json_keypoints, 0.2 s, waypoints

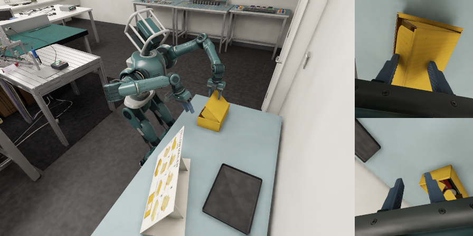R 458 -248 237, 46 5 -89, -82 41 -40, 40. L 513 60 156, 0 -1 -100, 100 -1 0, 55. Base. Camera 788 -1042 926, -35 67 -66, 89 45 -1
{"right": {"points": [402.7, -254.5, 342.9, 482.7, -260.3, 248.7, 433.1, -235.7, 224.5]}, "left": {"points": [512.7, 61.3, 275.6, 550.1, 60.1, 155.6, 474.9, 60.8, 155.7]}, "base": [0.0, 0.0, 0.000]}

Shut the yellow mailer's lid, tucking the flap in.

{"right": {"points": [412.0, -289.8, 398.7, 479.3, -288.4, 294.9, 422.7, -280.4, 275.8]}, "left": {"points": [499.4, 61.6, 267.8, 546.4, 60.3, 152.3, 479.0, 60.9, 144.8]}, "base": [0.1, -0.1, 0.000]}
